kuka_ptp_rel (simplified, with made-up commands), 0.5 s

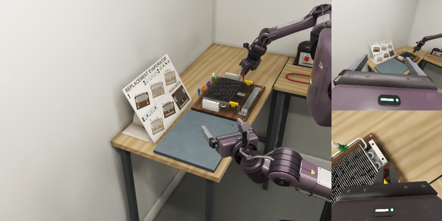R joints 82 106 -110 95 -41 -17 -54, 335 -660 98, 29 -35 -89, -77 -64 0, 14. L joints -19 59 37 114 -53 44 -124, 454 277 404, 44 -90 -7, -90 -44 -2, 110. Torso joints 881. Base. Camera 467 1142 1045, 15 -82 -56, -99 -15 -5

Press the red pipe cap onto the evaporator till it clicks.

R: PTP_REL {A1 -0.29, A2 -0.70, A3 -0.62, A4 -0.92, A5 0.72, A6 0.59, A7 0.50}
R: GRIP(0.0)
L: PTP_REL {A1 0.20, A2 0.04, A3 -0.13, A4 0.23, A5 0.12, A6 -0.25, A7 0.29}
